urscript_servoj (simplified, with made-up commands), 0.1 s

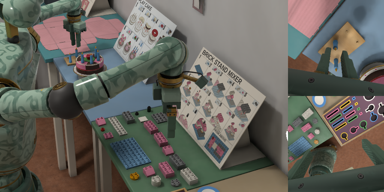R joints 135 41 -102 61 -125 137 149, 603 -355 339, 0 0 -100, 0 -100 0, 110. L joints 139 111 -114 75 117 -117 -126, 269 726 84, 0 -2 -100, 76 -65 1, 23. Torso joints 196. Base. Camera 461 -1454 1081, 6 86 -51, 100 -6 1
right: servoj([2.3560, 0.7137, -1.7877, 1.0694, -2.1872, 2.3850, 2.5993])
right: rq_move(0)
left: servoj([2.4245, 1.9406, -1.9824, 1.3018, 2.0358, -2.0401, -2.1946])
left: rq_move(201)
set_torso([0.196])
set_base([0.000, 0.000, 0.0000])

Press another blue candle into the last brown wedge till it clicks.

left: servoj([2.4248, 1.9427, -1.9825, 1.3081, 2.0286, -2.0362, -2.1929])
set_base([0.000, 0.000, 0.0001])
